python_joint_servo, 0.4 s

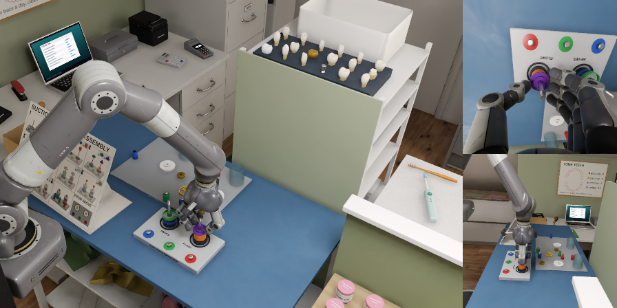R joints 45 37 6 106 -11 46 -134, 471 -323 96, 1 8 -100, 15 99 8, 34, tips 0 -29 176, 30 26 178, 0 28 179, -30 26 178. Torso joints 871. Base. Camera -502 -842 1274, 71 31 -63, 44 -90 4
arm.servo_j([0.790, 0.650, 0.108, 1.848, -0.200, 0.799, -2.343])
arm.gripper.move(0.034)
arm.move_thumb(0.000, -0.029, 0.176)
arm.move_index(0.030, 0.026, 0.178)
arm.move_middle(0.000, 0.028, 0.179)
arm.move_ring(-0.030, 0.026, 0.178)
torso.move(0.871)
base.move(0.000, 0.000, 0.000)

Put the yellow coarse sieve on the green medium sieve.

arm.servo_j([0.793, 0.634, 0.109, 1.852, -0.203, 0.813, -2.348])
arm.gripper.move(0.035)
arm.move_thumb(0.000, -0.030, 0.176)
arm.move_index(0.030, 0.027, 0.178)
arm.move_ring(-0.030, 0.027, 0.178)
